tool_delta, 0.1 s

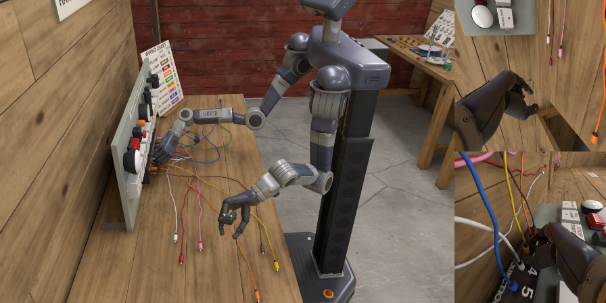R -307 856 1313, -74 67 -10, 14 0 -99, 7, tips 16 31 124, 15 63 125, 6 43 71, -10 40 64, -22 40 57. L 5 763 790, -28 64 -71, 93 0 -37, 13, tips 15 -27 124, 15 -67 125, 7 -44 74, -10 -40 66, -21 -39 60. Base. Camera 1733, 0 52 85, 100 0 0

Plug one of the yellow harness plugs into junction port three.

R500500500500500500499t500500500i500500500m500501503r500500502l500500501 L500500500500500500501t501501501i500500500m500500499r500500499l500500500
